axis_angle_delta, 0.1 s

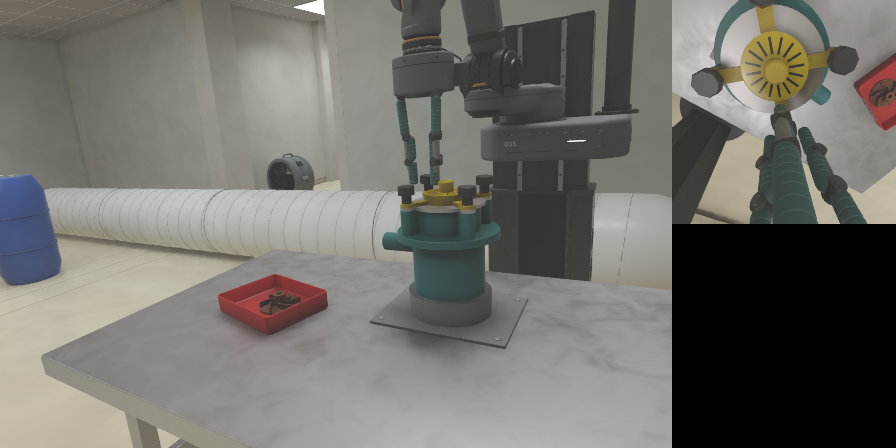R 472 -97 990, -1 0 -100, 98 -19 -1, 33. Camera 1204 192 1104, -81 -54 -23, -54 84 -9

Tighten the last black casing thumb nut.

position: 0.0 0.0 0.0; rotation: 0.02 -0.01 1.00 28.5
